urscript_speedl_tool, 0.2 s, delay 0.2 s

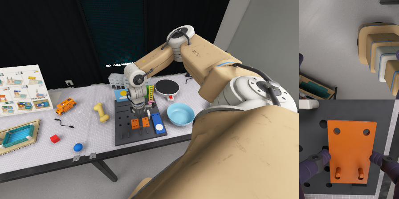R -52 544 363, 0 100 0, 21 0 -98, 51, tips 0 -33 145, 0 35 146. L -523 241 -107, 0 100 0, 64 0 77, 126, tips 0 75 146, 0 -74 147. Base. Head -50 45. Camera 1376, 0 71 71, 100 0 0

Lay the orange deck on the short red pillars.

speedl(in_tool([-0.078, -0.151, -0.156, -0.01, -0.01, 0.07]), a=5) # right
rq_move(183) # right
set_thumb([0.000, 0.000, 0.000]) # right
set_index([0.000, 0.000, 0.000]) # right
speedl(in_tool([0.000, 0.000, 0.000, 0.00, 0.00, 0.00]), a=5) # left
rq_move(0) # left
set_thumb([0.000, 0.000, 0.000]) # left
set_index([0.000, 0.000, 0.000]) # left
set_base([0.000, 0.000, 0.00])
set_head([0.00, 0.00])
